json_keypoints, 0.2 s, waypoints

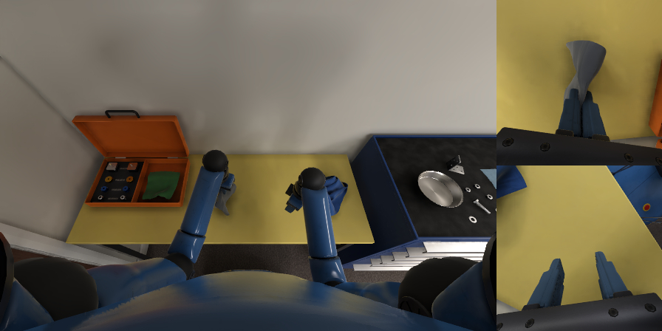R 411 -174 118, 5 8 -100, -84 54 0, 46. L 464 101 139, 7 0 -100, 31 95 2, 7. Base. Head 0 57. Camera 100 0 887, 54 0 -84, 0 -100 0
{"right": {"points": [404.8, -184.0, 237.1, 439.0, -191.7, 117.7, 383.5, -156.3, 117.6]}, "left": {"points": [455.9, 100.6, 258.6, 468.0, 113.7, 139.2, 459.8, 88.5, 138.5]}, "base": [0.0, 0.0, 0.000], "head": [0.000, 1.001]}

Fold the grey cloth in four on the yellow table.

{"right": {"points": [404.4, -184.0, 236.6, 439.4, -191.5, 117.4, 383.6, -156.4, 117.0]}, "left": {"points": [461.9, 102.3, 264.4, 481.8, 116.5, 146.3, 468.7, 95.4, 144.2]}, "base": [-0.3, 0.0, 0.000]}
